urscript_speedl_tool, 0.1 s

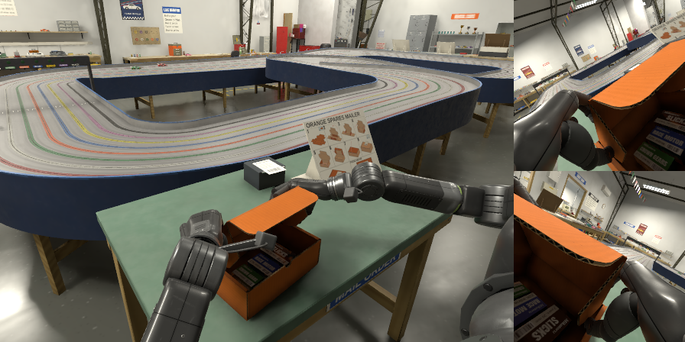R 72 429 673, -54 84 -1, -77 -49 41, 47, tips 15 16 124, 24 79 126, 6 78 125, -10 40 66, -21 39 59. L -72 400 514, 10 84 53, 27 49 -83, 46, tips 14 -17 124, 23 -78 125, 6 -78 125, -10 -40 66, -22 -39 60. Base. Camera 534, 0 42 91, 100 -1 0

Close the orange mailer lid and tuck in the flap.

speedl(in_tool([0.000, 0.000, 0.000, 0.00, 0.00, 0.00]), a=5) # right
rq_move(136) # right
set_thumb([0.000, 0.000, 0.000]) # right
set_index([0.000, 0.000, 0.000]) # right
set_middle([0.000, 0.000, 0.000]) # right
set_ring([0.000, 0.000, 0.000]) # right
set_little([0.000, 0.000, 0.000]) # right
speedl(in_tool([-0.013, 0.024, 0.028, 0.00, 0.00, 0.00]), a=5) # left
rq_move(132) # left
set_thumb([0.000, 0.000, 0.000]) # left
set_index([0.000, -0.003, 0.010]) # left
set_middle([0.000, 0.000, 0.000]) # left
set_ring([0.000, 0.000, 0.000]) # left
set_little([0.000, 0.000, 0.000]) # left
set_base([0.000, 0.000, 0.00])
